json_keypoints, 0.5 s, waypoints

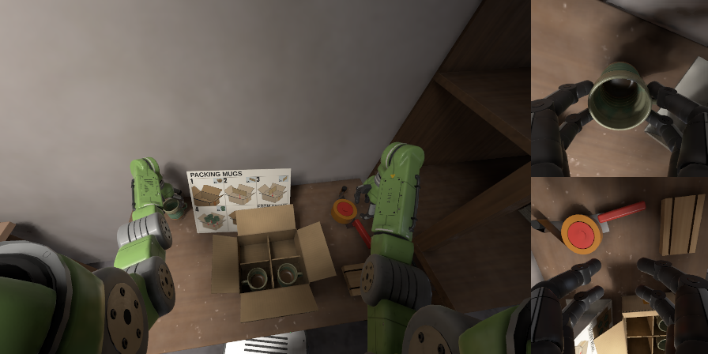R 500 -314 259, 0 -1 -100, -99 -14 0, 39, tips 18 -28 147, 18 28 146, -18 28 146, -18 -28 146. L 533 470 96, 0 0 -100, 51 -86 0, 59, tips 19 39 146, 18 -37 146, -18 -37 146, -18 38 147. Base. Head 5 52. Camera 110 8 899, 61 5 -79, 9 -100 0
{"right": {"points": [499.5, -313.2, 378.9, 529.2, -309.9, 258.9, 470.3, -318.3, 258.8], "thumb": [18.5, -27.9, 146.6], "index": [18.4, 27.6, 146.0], "middle": [-18.4, 27.7, 146.5], "ring": [-18.4, -27.9, 146.4]}, "left": {"points": [533.2, 469.7, 216.2, 553.3, 435.8, 96.2, 512.8, 504.1, 96.3], "thumb": [19.1, 38.6, 146.4], "index": [18.4, -36.7, 146.3], "middle": [-18.4, -36.9, 146.3], "ring": [-18.4, 37.7, 146.5]}, "base": [0.0, 0.0, 0.000], "head": [0.087, 0.907]}

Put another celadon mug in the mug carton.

{"right": {"points": [499.1, -313.6, 378.9, 528.9, -310.2, 259.0, 469.9, -318.7, 258.9], "index": [18.4, 27.7, 146.0], "middle": [-18.4, 27.5, 146.4], "ring": [-18.4, -28.0, 146.4]}, "left": {"points": [518.0, 454.2, 377.5, 532.8, 425.2, 257.5, 503.9, 482.9, 257.4], "thumb": [18.9, 26.9, 144.5], "index": [18.4, -19.8, 143.5], "middle": [-18.4, -20.1, 143.4], "ring": [-18.4, 20.2, 143.6]}, "base": [-0.1, -0.1, 0.000], "head": [0.085, 0.907]}
